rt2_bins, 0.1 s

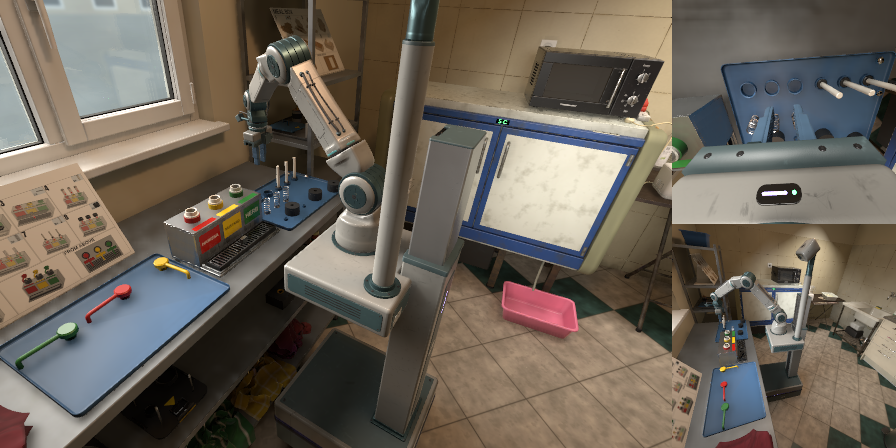R 593 -187 971, 4 -5 -100, 5 -100 5, 27. Base. Camera -289 777 1483, 41 -74 -52, -86 -51 5

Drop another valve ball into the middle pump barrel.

0 132 109 125 127 126 128 193 128 128 128
